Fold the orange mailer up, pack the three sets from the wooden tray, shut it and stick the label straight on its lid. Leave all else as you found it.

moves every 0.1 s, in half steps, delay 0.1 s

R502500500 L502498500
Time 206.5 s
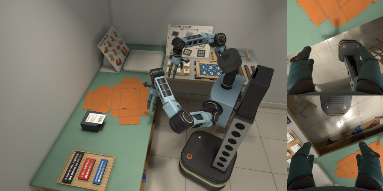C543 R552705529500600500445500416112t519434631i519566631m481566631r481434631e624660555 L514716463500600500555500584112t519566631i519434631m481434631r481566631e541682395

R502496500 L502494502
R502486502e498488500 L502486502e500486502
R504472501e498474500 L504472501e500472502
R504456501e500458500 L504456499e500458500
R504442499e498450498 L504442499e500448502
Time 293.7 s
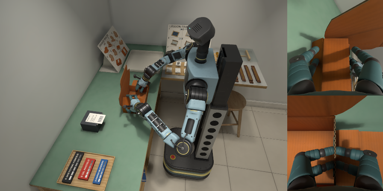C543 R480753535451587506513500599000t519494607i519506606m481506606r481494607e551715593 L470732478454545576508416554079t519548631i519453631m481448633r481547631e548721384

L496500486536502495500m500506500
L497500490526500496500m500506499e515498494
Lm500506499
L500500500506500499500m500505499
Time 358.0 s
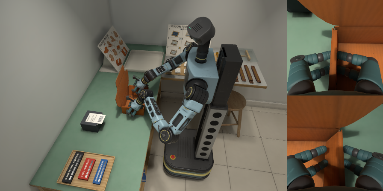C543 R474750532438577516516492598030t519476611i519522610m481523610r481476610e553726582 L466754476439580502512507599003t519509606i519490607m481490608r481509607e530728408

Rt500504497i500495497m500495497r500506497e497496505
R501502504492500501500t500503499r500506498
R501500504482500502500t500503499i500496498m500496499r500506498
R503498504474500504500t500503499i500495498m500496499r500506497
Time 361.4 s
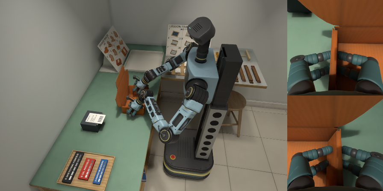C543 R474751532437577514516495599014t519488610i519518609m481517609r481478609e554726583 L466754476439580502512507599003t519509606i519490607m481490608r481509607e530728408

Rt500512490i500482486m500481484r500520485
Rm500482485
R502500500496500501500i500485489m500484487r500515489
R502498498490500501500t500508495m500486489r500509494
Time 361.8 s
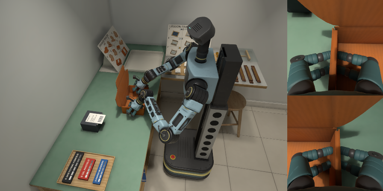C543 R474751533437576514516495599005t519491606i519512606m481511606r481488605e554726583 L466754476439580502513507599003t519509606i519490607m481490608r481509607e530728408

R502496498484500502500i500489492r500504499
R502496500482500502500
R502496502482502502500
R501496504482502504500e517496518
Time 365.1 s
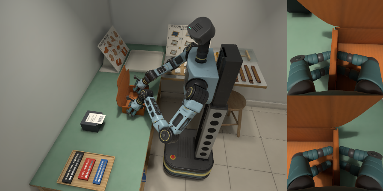C543 R475752534437576517518493598007t519490608i519513607m481511607r481484607e555726583 L466754476439579502513507599003t519509606i519490607m481490608r481509607e530729408

R500522500
R500522500
R500522500
R500522500
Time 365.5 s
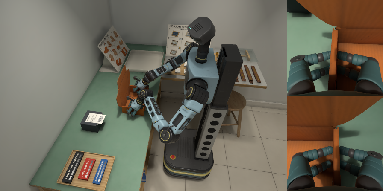C543 R475753534438577516518494598007t519490608i519513607m481511608r481484607e555726583 L466754476439579502513507599003t519509606i519490607m481490608r481509607e530728408

R498524500
hold
R498524500
hold
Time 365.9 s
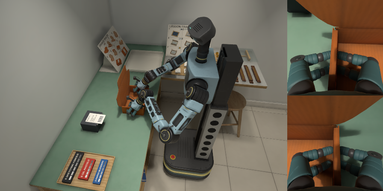C543 R475753533440578516518494598007t519490608i519513607m481511608r481484607e555726583 L466754476439579502512507599003t519509606i519490607m481490608r481509607e530728408

R496524503
R496524503
hold
R496524503
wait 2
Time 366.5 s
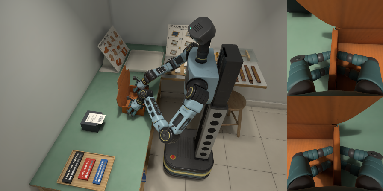C543 R475754533441579515518494598007t519490608i519513607m481511608r481484607e555726582 L466754476439579502512507599003t519509606i519490607m481490608r481509607e530729408

R496520503i500501500m500499500 L500508498t500495497i500510493m500509493r500492494
R496514503t500501500i500501500m500499500 L500502498t500499500i500501500m500501500r500499500
Rt500498500i500502500m500502500r500498500 Lt500502500i500498500m500498500r500502500
R496508503t500495500i500504500m500504500r500496500 L498496498t500504500i500496500m500496500r500503500
R496480503t500488500i500509501m500511500r500492502 L498468498t500509500i500491499m500491499r500509500
R496446503t500489501i500507501m500510500r500494501 L496436499t500512502i500489500m500488500r500513501
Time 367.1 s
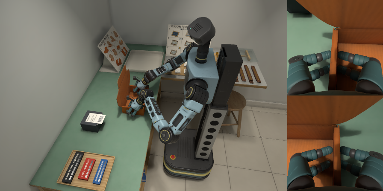C543 R475753533440579516518494598014t519487608i519516607m481514608r481481608e555727583 L466753476439579502512507599010t519513606i519487608m481487608r481513607e530729408

R498414500r500497501e478484501 L496406501t500509502i500492501m500492501r500512501e469482510
R502400498i500502501e468478500 L500398502r500506501e464478515
R504424499m500501501e473482498 L502422502t500501501r500501501
R502456500
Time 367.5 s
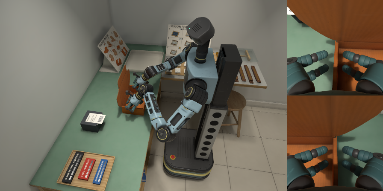C543 R474741534437576516518494598029t519477609i519522609m481523608r481477609e552725583 L465740476438578502512507599029t519523608i519478609m481478609r481524609e526727409

hold
hold
hold
hold
hold
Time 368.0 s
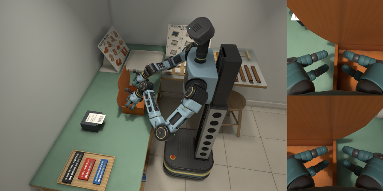C543 R474738534437576517518494598029t519477609i519522609m481523609r481477609e550724583 L465736476438578502512507599029t519523609i519477609m481478609r481523609e524725410

hold
hold
R502502502
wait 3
R502498500
R502490500e498490500 L502492500e500490500
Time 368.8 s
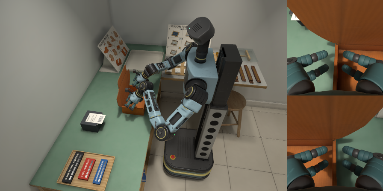C543 R475738534437576517518494598029t519477609i519522609m481523609r481477609e551724583 L465736476438578502512507599029t519523609i519477609m481478609r481523609e524725410

R502474500e498474500 L502476500e500476500
R502454500e498458500 L502456500e498458500
R502438500e496448499 L502438500e496448503
R502434500e495444497 L502432500e496444503
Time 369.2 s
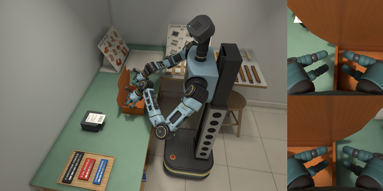C543 R475734534437576517518493598029t519477609i519522609m481523609r481477609e550721583 L465732476438578502512507599029t519523609i519477609m481478609r481523609e524722410

R502438500e498444498 L502436500e498444502
R502442500e500444500 L502442500e500444500
R502446500e500444500 L502448500e502444500
R502456500e504446501 L502456500e506446497
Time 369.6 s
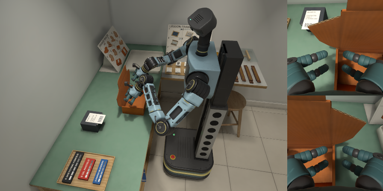C543 R475724534437576517518494598029t519477609i519522609m481523609r481477609e550712583 L465722476438578502512507599029t519523609i519477609m481478609r481523609e524713411

R502472500e504462501 Le504462497
hold
hold
hold
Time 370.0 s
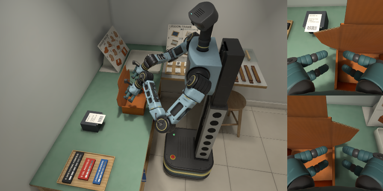C543 R475719534437576517518494598029t519477609i519522609m481523609r481477609e551705583 L465718476438578502512507599029t519523609i519477609m481478609r481523609e524707410

hold
Lt500502503i500498503m500498503r500501503
Lt500511513i500489513m500489513r500511513
Lt500524520i500473521m500473521r500526521
Lt500536517i500466518m500465518r500534518
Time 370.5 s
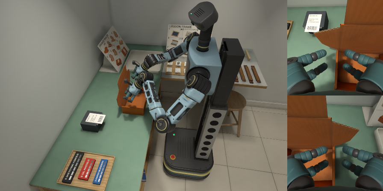C543 R475719534437576517518494598029t519477609i519522609m481523609r481477609e551705583 L465718476438578502512507599043t519530618i519471617m481471617r481529617e524707410

Lt500530509i500469510m500469510r500531510
Li500483503m500483503r500517503
Lt500506500i500490500m500490500r500510500
hold
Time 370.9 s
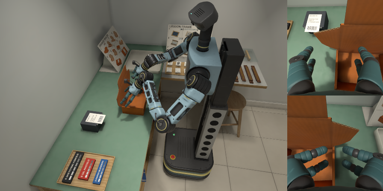C543 R475719534437576517518494598029t519477609i519522609m481523609r481477609e551705583 L465718476438578502512507599111t519565631i519437631m481437632r481563632e524707410

hold
Rt500498503i500502503m500502502r500498503
Rt500489513i500511513m500511512r500489513
Rt500475521i500527521m500526521r500474521
Rt500464518i500535519m500534519r500466519
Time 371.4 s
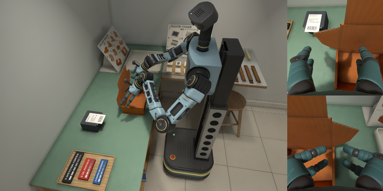C543 R475719534437576517518494598036t519473614i519526613m481526613r481474613e551705583 L465718476438578502512507599112t519566631i519434631m481433631r481566631e524707410

Rt500470509i500531510m500531510r500470510
Rt500483501i500517503m500517503r500483503
Rt500494499i500509499m500510499r500490499
hold
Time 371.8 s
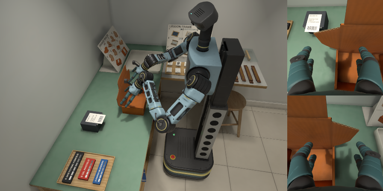C543 R475719534437576517518494598110t519436632i519562632m481562632r481439632e551705583 L465718476438578502512507599112t519566631i519434631m481433631r481566631e524707410

hold
R521488519507480493500i500502500m500501500r500499500 L499498448497512490500t500488500i500512500m500512500r500488500
R540476539514460484500 L498498395491526481500
R556464555521444479500 L498498351489532477500t500490499i500511499m500511499r500490499e545450371
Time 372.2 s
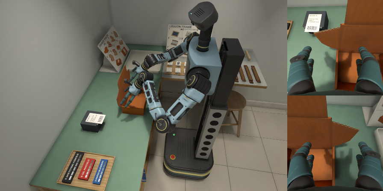C543 R475719534437576516516493598112t519434631i519566631m481566631r481434631e551705584 L465718475439579503514507599110t519563632i519436631m481436632r481564632e525706409

R563460560525438476500 L499496335489532477500t500490499i500511499m500510499r500491499e556434363
R563460564525436474500 L499496331489530479500t500489500i500512500m500511500r500490500
R564460566525434474500 L499496329489530477500t500488500i500513500m500512500r500489500
R564460566524434472500 L499496331487530478500t500495500i500506500m500511500r500489500
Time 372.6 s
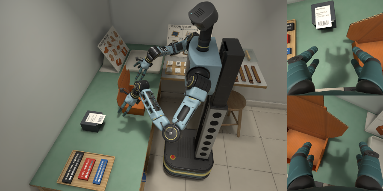C543 R484714543443582506484481597112t519434631i519566631m481566631r481434631e558697597 L464718451450586507532510594079t519547631i519452631m481451631r481550631e533698388

R563460564525434474500 L499496329487530478500t500495500i500505500m500504500r500496500
R563460564525434474500 L497494331487532478500i500504500m500504500r500496500
R563460564527434474500 L497494331489532475500t500497500i500505500m500504500r500496500
R563460564526434472500 L497494331487534476500t500492499i500513499m500513499r500487499
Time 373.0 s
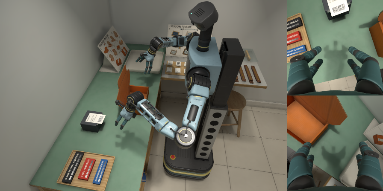C543 R494708553454589499448474581112t519434631i519566631m481566631r481434631e566685608 L463718423462592509548511587064t519540631i519460631m481459631r481542631e543682372

R563460564526434472500 L497496331487534476500t500497500i500504500m500503500r500497500
R561460564524434472500 L497498331487532478500t500502500i500497500m500498500r500501500
R561460564524434472500 L499504331487530478500
R563460564525436474500 L499514331487530478500m500496500r500503500
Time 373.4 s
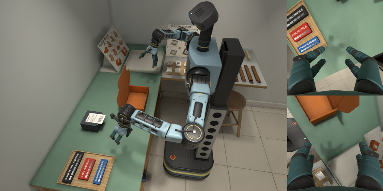C543 R504702563468595498419474553112t519434631i519566631m481566631r481434631e574673614 L462718396477597509565509575054t519536631i519466631m481465631r481536631e547671367

R561462560523438475500 L502532336487532476500
R544474544518454481500 L502566352484536474500
R526484527 L502592381484538472500
R512494513 L502580425487530478500
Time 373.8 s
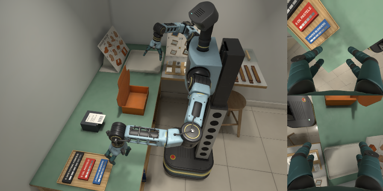C543 R513696572481598502404481521112t519434631i519566631m481566631r481434631e582663616 L462722370490599505578505563061t519539631i519462631m481462631r481538631e544672368

L501550464
hold
hold
hold
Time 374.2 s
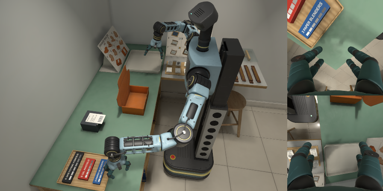C543 R514696573483598503403483515112t519434631i519566631m481566631r481434631e583662617 L462732360500600501585500552061t519539631i519461631m481462631r481538631e538677373

hold
L500500502
hold
hold
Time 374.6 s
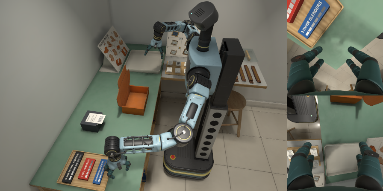C543 R515696573483598503403483516112t519434631i519566631m481566631r481434631e583662617 L462733360500600500586500552061t519539631i519461631m481462631r481538631e537677373

R503498504
hold
hold
R502500502
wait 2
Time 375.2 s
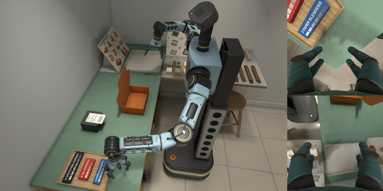C543 R514695574483598503403483516112t519434631i519566631m481566631r481434631e583661617 L462733360500600500586500552061t519539631i519461631m481462631r481538631e537677373

B500504496
B499515485
B498530471
B497543459
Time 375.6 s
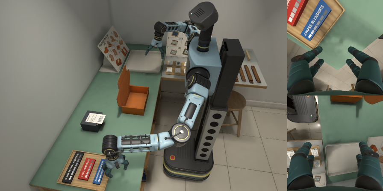C543 R517696573483598503403483518112t519434631i519566631m481566631r481434631e585661614 L458732361500600500587500549061t519539631i519461631m481462631r481538631e535677371

B497548455
B497546457
B498536465
B499522478
